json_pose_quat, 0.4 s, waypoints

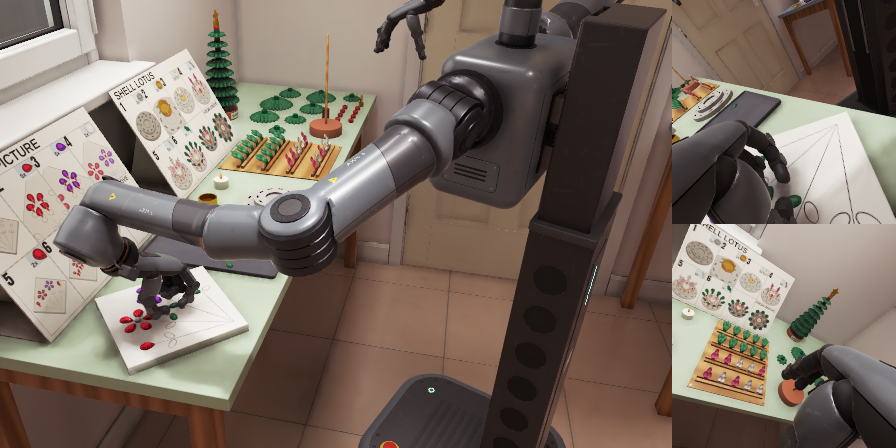R 418 -299 1096, 0 1 -100, 100 0 0, 96, tips 17 -13 122, 29 106 123, 6 107 125, -18 107 121. L 426 483 790, -14 -1 -99, 5 100 -2, 5, tips 17 -31 108, 25 -61 109, 6 -44 73, -13 -40 66. Camera -252 1021 1455, 46 -73 -50, -83 -55 3
{"right": {"position": [0.418, -0.299, 1.096], "rotation": [0.004, -0.708, -0.706, -0.001], "gripper": 0.096, "thumb": [0.017, -0.013, 0.122], "index": [0.029, 0.106, 0.123], "middle": [0.006, 0.107, 0.125], "ring": [-0.018, 0.107, 0.121]}, "left": {"position": [0.426, 0.483, 0.790], "rotation": [0.069, -0.024, -0.997, 0.009], "gripper": 0.005, "thumb": [0.017, -0.031, 0.108], "index": [0.025, -0.061, 0.109], "middle": [0.006, -0.044, 0.073], "ring": [-0.013, -0.040, 0.066]}}

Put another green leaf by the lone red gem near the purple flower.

{"left": {"position": [0.435, 0.423, 0.811], "rotation": [0.068, 0.113, -0.991, 0.017], "thumb": [0.017, -0.032, 0.107], "index": [0.025, -0.060, 0.109], "middle": [0.006, -0.044, 0.074]}}
